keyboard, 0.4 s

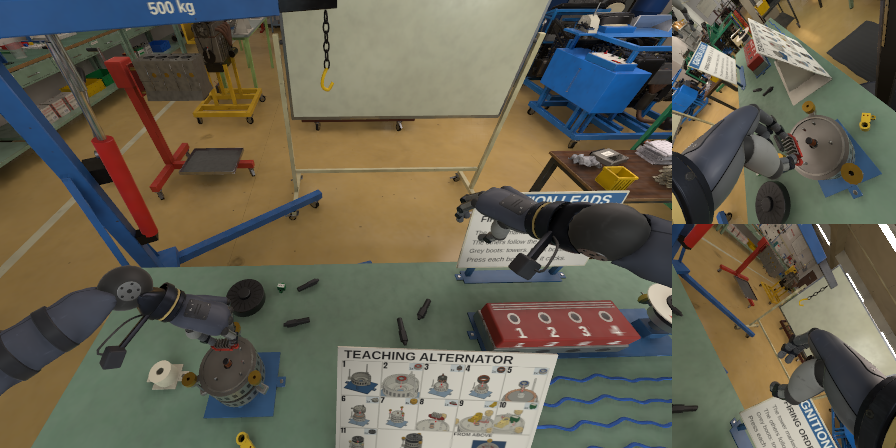R 285 400 380, 5 92 40, -54 -31 78, 39, tips 15 20 124, 24 74 126, 6 74 126, -10 40 66, -21 39 60. L -244 586 217, -1 100 0, -100 -1 -2, 15, tips 15 -25 124, 16 -66 125, 6 -45 63, -10 -43 56, -22 -42 50. Base. Camera 1603, 0 72 70, 100 0 0

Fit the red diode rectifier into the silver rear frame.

R> x1 L> d1 f9 w2 q1 x15
